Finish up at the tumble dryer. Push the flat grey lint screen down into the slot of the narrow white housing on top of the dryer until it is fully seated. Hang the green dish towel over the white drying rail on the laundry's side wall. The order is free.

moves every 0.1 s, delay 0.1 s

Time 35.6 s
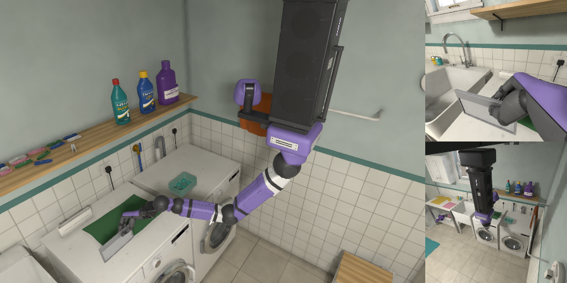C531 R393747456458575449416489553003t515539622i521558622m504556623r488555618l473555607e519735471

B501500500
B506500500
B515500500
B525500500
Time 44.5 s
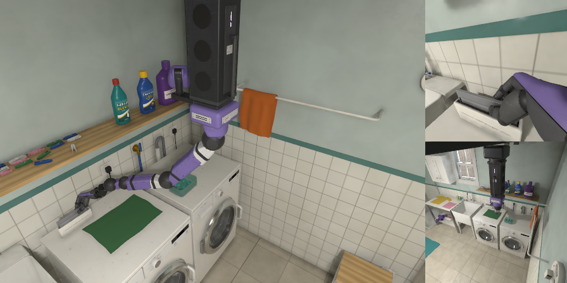C531 R310771515460572443413491549003t515539622i521558622m504555622r489552617l474555607e437729529

R503504499t499508497i500496499m501496498r499503501
R503501499t501500500i500501500m500499500r499500500l500499500
R502500499t500498500i500501500m500501500r500501500l500501500
Rt500497500i500503500m500502500r500502500l500502500
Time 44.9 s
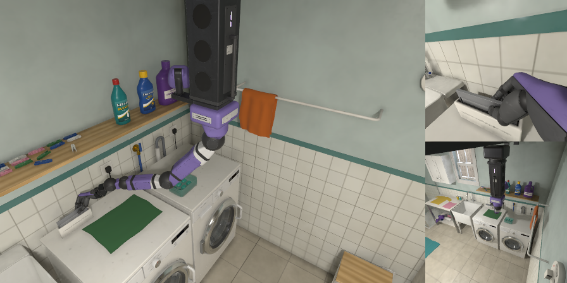C531 R310771515461572443413492549005t516538622i521559622m504556623r488553617l474555607e438730529

Rt499497499i500504500m500504499r500504500l500505501
Rt500491500i500509501m500510500r500508501l499513500
Rt500484500i500517501m500516500r500516501l498522500
Rt500487500i500513501r500522501l499516499
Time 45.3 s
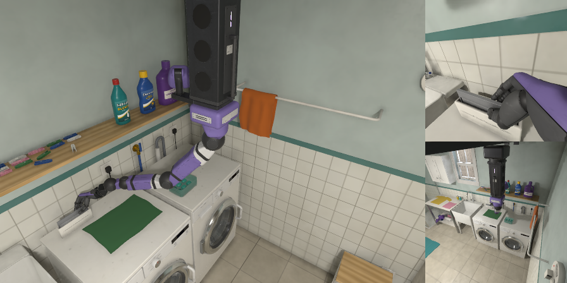C531 R311771515461572443413492549020t515531622i521566622m504564623r488559618l473565608e438730529

R500496500i500506500m500508500r500515501
R500490500i500499500r499506501
R500484500r499500501
R501480499i500499500
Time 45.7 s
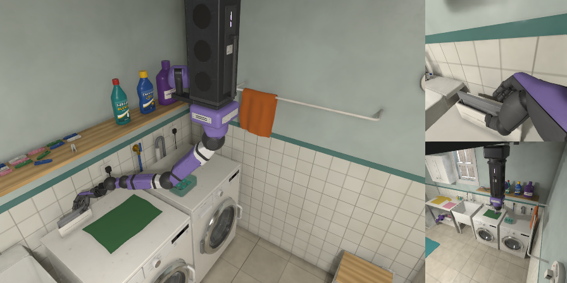C531 R311768515461572443413492549040t515520622i521575623m504575623r488577619l473577607e438730529

R503476498r500499500
R505475496
R505478496
R504483497
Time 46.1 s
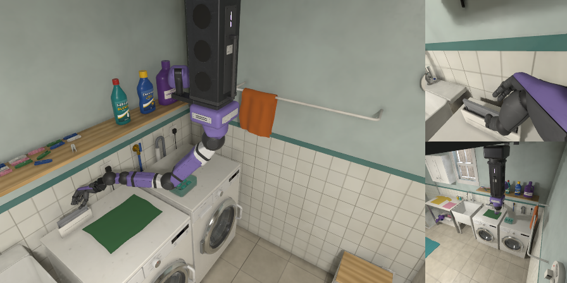C531 R312758514461572443413492549040t515520622i521575623m504575623r487576619l473577607e439731529

R502491498
hold
hold
hold
B495500500
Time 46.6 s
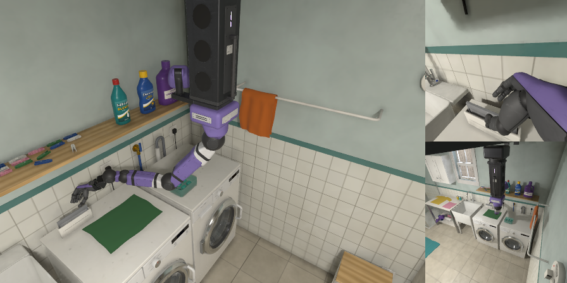C531 R313755513461572443413492549040t515520622i521575623m504575623r487576619l473577607e440732529

B483500500
B468500500
B455500500
B449500500
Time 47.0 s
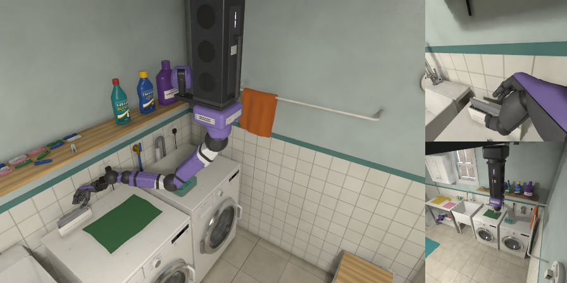C531 R318755510461572443413492549040t515520622i521575623m504575623r487576619l473577607e445732525

B450500499
B458500499
B473500500
B490500500
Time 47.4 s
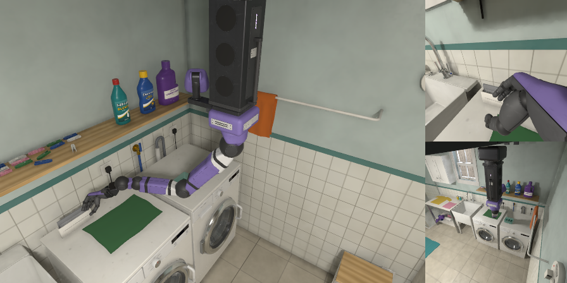C531 R336755498461572443413492549040t515520622i521575623m504575623r487576619l473577607e463732513

hold
hold
hold
hold
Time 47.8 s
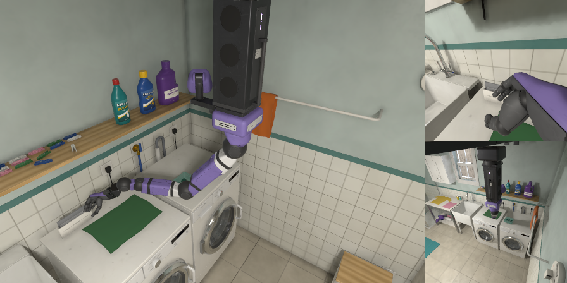C531 R338755496461572443413492550040t515520622i521575623m504575623r487576619l473577607e465732511

hold
R501502500503497500500t500495500i500506500m500505500r500505500l500504500
R502505499507493501500
R503508499510489502500l500504499
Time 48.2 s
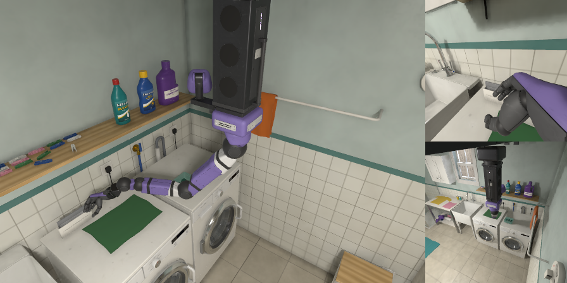C531 R338756496462574444412490546045t515518622i521578623m504578623r487578619l473580607e464732511

R505510498513486502500i500501500
R505510498514485502500
R505510497515485502500
R505511498515485502500
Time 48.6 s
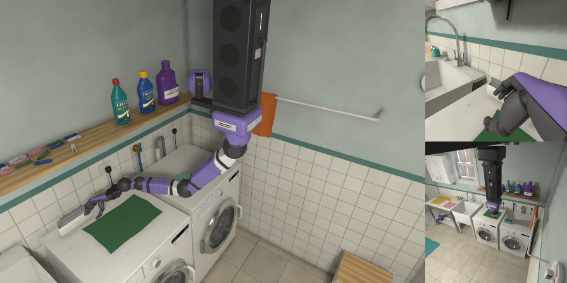C531 R340760496471583453405481525050t515515622i521580623m504580623r487580619l473582606e464731513

R505511498514485502500
R506511498514485502500
R506511497514485502500
R506511497515485501500
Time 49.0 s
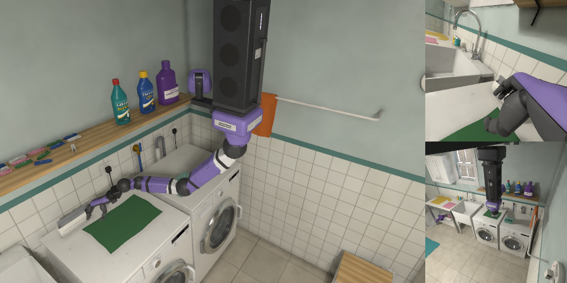C531 R343765495477591466403475498050t515515622i521580623m504580623r487580619l473582606e462729514

R505510497515485502500
R505511497514485502500
R506512497514485502500
R506511497514485502500
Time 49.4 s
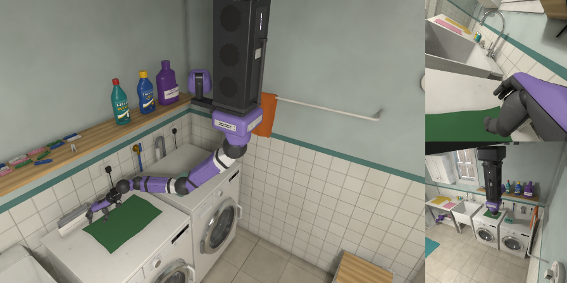C531 R345771494480596482408476471050t515515622i521580623m504580623r487580619l473582606e460728515

R507512497515485502500
R507513497516484502500
R507514496516483502500
R507514496517482502500
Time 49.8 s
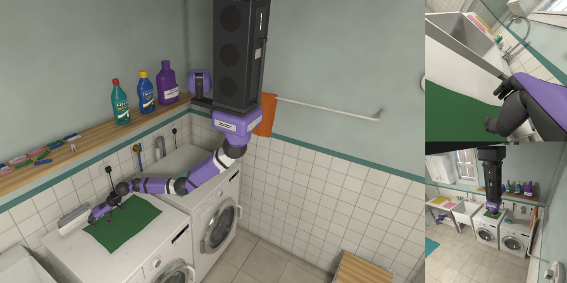C531 R348776494479598500419483445050t515515622i521580623m504580623r487580619l473582606e460727514

R508516497517482502500
R507516497515485502500
R505515498511489501500
R503513498507493501500
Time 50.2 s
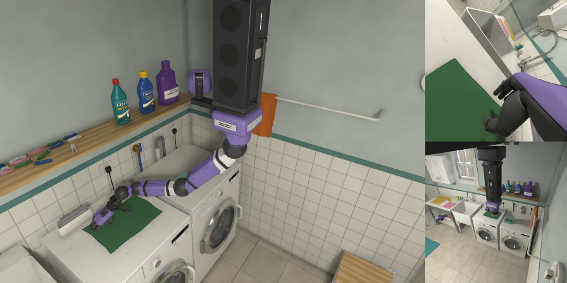C531 R351783493474595517435496424050t515515622i521580623m504580623r487580619l473582606e459727511

R502513500504496501500
R501515500502498500500
R500515500
R500510500
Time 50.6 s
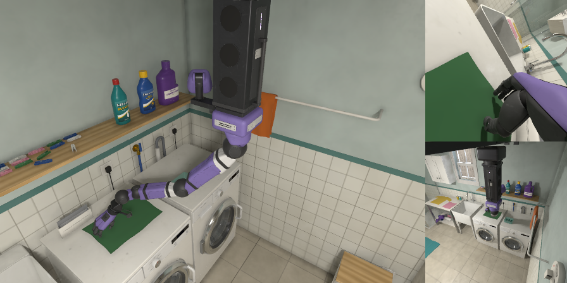C531 R352789493473594521439500420050t515515622i521580623m504580623r487580619l473582606e459727510

R500506500
R500503500
hold
hold
Rt500505500i501495500m500495500r500495500l500495501
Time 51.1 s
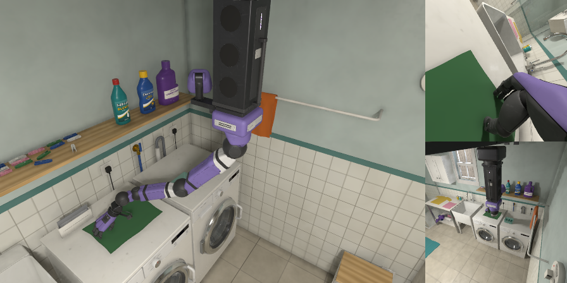C531 R352791493473594521439500421050t515515622i520580623m504580623r487580619l473582606e459727510

hold
Rm500495500r500495500
Ri500495500m500495500r500495500l500495501
Ri500495500m500495500r500495500l500495501
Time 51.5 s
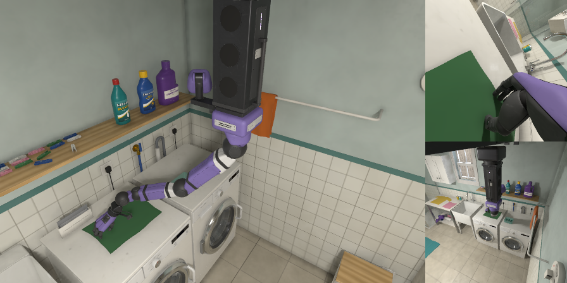C531 R352791493472594521439500421042t514519622i521577623m504574623r487575619l473577607e459727510

Rt501503500i500495500m500495500r500495500l500495500
Rt501504500i500494500m500495500r500495500l500496500
Rt500505500i500494500m500495500r500495500l500496500
Rt500505500i500493500m500495500r500495500l499494500
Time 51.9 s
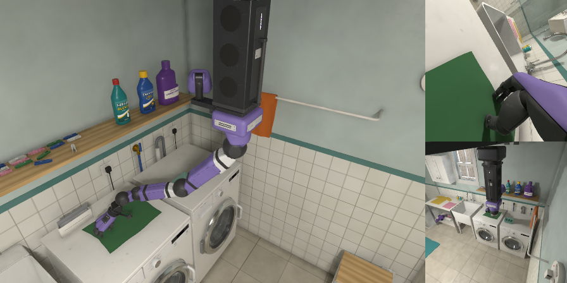C531 R352791493472594521439500421035t515520622i521572623m504568623r487568619l473571608e459727510

R501502501t500506500i500492500m500495500r500495500l500494500
Rt501506500i500491499m500495500r500495500l500495500
Rt501506499i500490498m500495500r500495500l500496500
Rt501507499m500495500r500495500l500496500
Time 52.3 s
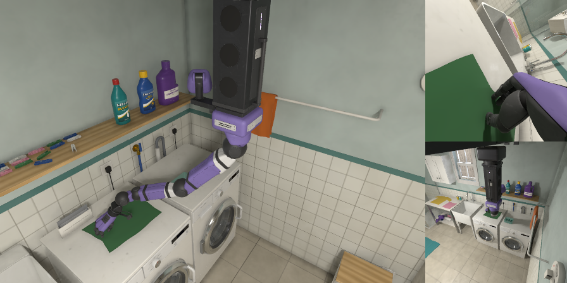C531 R351791493472594521439500421024t514525622i521566623m504561623r487562619l473564608e459727510

Ri500495499m500495500r500495500l500496500
Rt501506500i500498500m500495500r500495500l500496500
Rt501506500m500495500r500495500l500495500
Rt500506500i500497500m500495500r500495500l500495499
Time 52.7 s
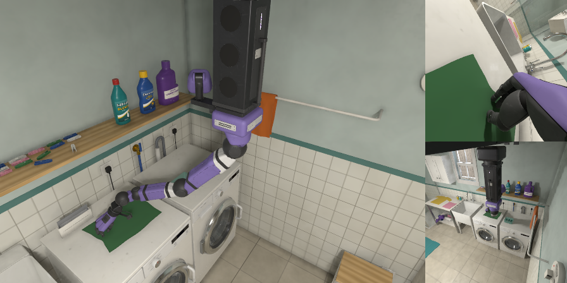C531 R352791493472594521439500421015t515529622i521563623m504555623r487556619l473559608e459727510

Rt500508499i500496499m500495500r500495500l500495499
Rt501508499i500495499m500495500r500495500
Rt501507499i500496499r500496500l499500500
Rt501506500i500497500
